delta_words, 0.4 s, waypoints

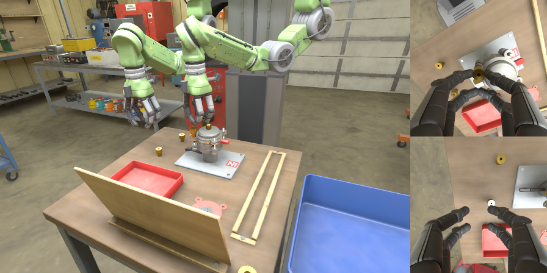R -220 305 698, 0 100 0, 89 0 -45, 32, tips 18 -24 146, 18 24 147, -18 24 146, -18 -24 146. L -36 296 671, 0 100 0, 57 0 -82, 16, tips 19 16 146, 18 -16 146, -18 -6 142, -18 5 142. Base. Camera 1251, -3 47 88, 100 5 0

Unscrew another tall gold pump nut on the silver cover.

R right 0 open 1t500500500i500501500m500500500r500500500 L right 2 near 2 ccw 8 close 15t500484493i500524489m500512494r500489494
